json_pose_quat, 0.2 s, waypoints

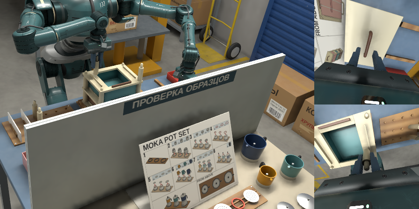R 334 -73 233, 0 -1 -100, 0 -100 1, 21. L 517 302 94, 1 0 -100, -100 -1 -1, 36. Base. Camera 1571 -776 1067, -61 54 -58, 58 80 14
{"right": {"position": [0.334, -0.073, 0.233], "rotation": [0.004, 1.000, 0.001, -0.002], "gripper": 0.021}, "left": {"position": [0.517, 0.302, 0.094], "rotation": [0.001, -0.709, 0.705, -0.004], "gripper": 0.036}, "base": [0.000, 0.000, 0.000]}

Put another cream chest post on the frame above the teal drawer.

{"right": {"position": [0.297, 0.064, 0.243], "rotation": [0.002, 1.000, 0.001, 0.000], "gripper": 0.013}, "left": {"position": [0.518, 0.303, 0.093], "rotation": [0.004, -0.710, 0.705, -0.004]}}
